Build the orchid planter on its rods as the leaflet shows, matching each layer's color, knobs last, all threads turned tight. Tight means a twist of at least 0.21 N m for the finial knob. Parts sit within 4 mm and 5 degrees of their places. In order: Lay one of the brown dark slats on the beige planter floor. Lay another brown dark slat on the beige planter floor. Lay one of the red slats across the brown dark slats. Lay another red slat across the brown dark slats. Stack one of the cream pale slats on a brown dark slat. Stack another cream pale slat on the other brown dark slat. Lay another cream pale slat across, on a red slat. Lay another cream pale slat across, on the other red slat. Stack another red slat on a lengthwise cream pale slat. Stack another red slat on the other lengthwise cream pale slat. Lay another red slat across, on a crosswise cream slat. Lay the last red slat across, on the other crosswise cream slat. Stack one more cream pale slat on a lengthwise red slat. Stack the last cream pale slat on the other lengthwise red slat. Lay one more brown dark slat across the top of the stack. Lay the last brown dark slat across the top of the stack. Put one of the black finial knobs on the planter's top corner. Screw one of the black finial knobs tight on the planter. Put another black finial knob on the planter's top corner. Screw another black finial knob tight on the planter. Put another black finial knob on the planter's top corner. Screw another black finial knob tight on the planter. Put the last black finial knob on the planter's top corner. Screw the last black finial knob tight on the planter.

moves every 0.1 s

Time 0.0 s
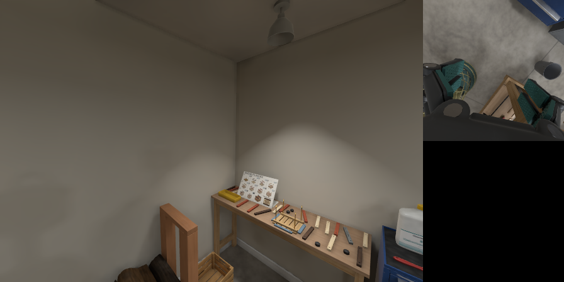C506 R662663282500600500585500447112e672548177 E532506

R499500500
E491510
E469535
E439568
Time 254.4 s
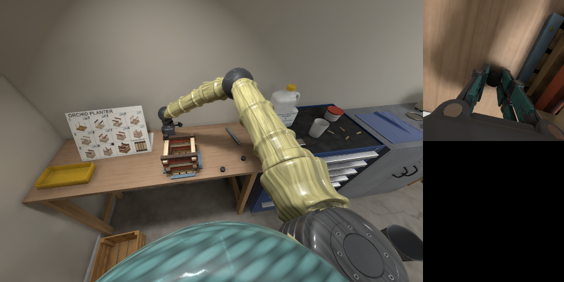C546 R437686433500600500519500402026e527563388 E473546

R500493499
R500484500
R501474500
R505466499500494500500
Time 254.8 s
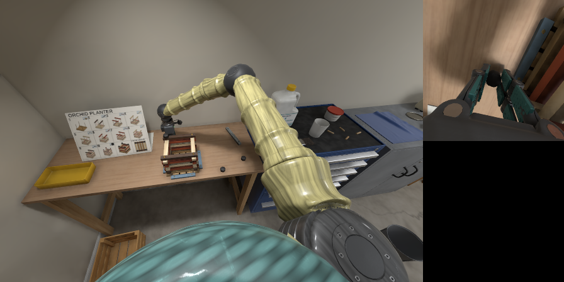C546 R438680433500600500519500402026e529559387 E473546

R511463496500483500500
R516465494500471500500
R520470494499462500500
R521473494499456500500
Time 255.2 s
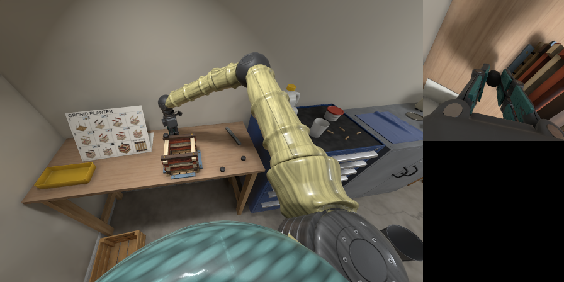C546 R444665431499600501555501417026e540551388 E473546

R522474493499454499500
R521472493500454499500
R521473492500454500500e529488497
R521474492499454500500
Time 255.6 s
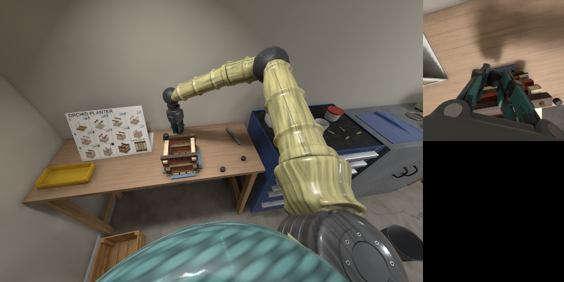C546 R453653428499600501596501471026e554546387 E473546

R522475492499454499500
R524478491500455499500
R524483488500457500500
R523489487499462500500
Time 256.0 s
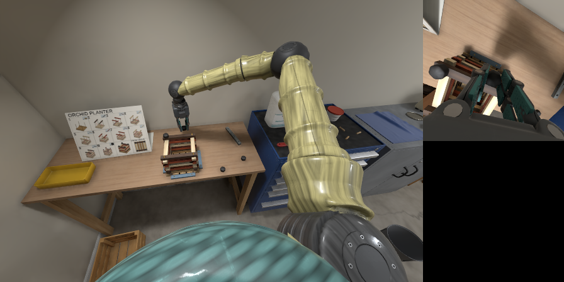C546 R464644424499600500593500537026e568543384 E473546

R519493488499469499500
R513497491500478499500
R508499494500485500500
R504499496500492500500
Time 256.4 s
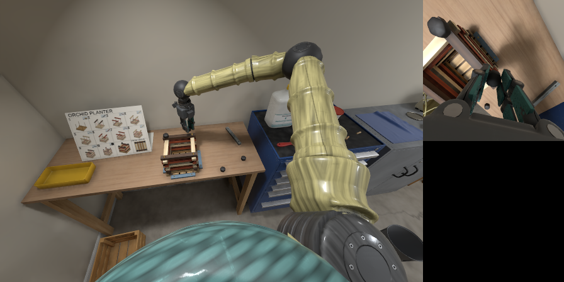C546 R470642420500600500575500566026e576543383 E473546

hold
hold
hold
hold
